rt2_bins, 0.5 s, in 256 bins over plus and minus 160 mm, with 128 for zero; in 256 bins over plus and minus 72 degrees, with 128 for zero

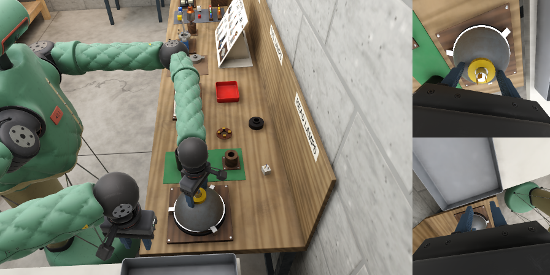R 463 -604 1072, 0 0 -100, -98 21 0, 38. L 624 -384 919, 0 0 -100, -61 -79 0, 74. Base. Camera 611 -969 1782, 6 70 -72, 99 -14 -4

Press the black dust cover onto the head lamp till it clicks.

0 128 128 128 128 128 128 166 128 129 158 128 128 128 91 128 128 128
